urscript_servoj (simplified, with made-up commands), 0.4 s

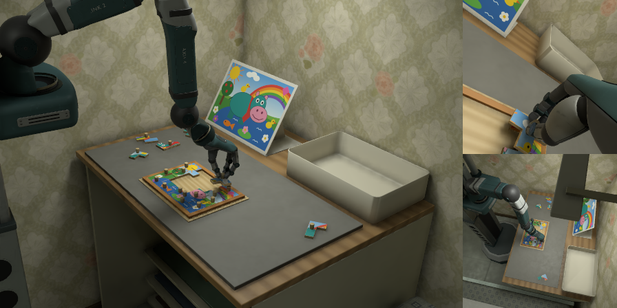R joints 9 62 116 -35 0, 539 -64 80, 1 0 -100, 99 -17 1, 4, tips 15 35 124, 21 54 126, 4 55 125. Torso joints 808. Camera -152 -1271 850, 46 77 -45, 86 -50 2
servoj([0.1644, 1.0754, 2.0260, -0.6131, 0.0038])
rq_move(245)
set_thumb([0.015, 0.035, 0.124])
set_index([0.021, 0.054, 0.126])
set_middle([0.004, 0.055, 0.125])
set_torso([0.808])

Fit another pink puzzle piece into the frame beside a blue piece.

servoj([-0.0424, 1.0932, 2.0295, -0.6338, -0.0123])
rq_move(255)
set_thumb([0.016, 0.040, 0.123])
set_index([0.021, 0.050, 0.124])
set_middle([0.004, 0.053, 0.125])
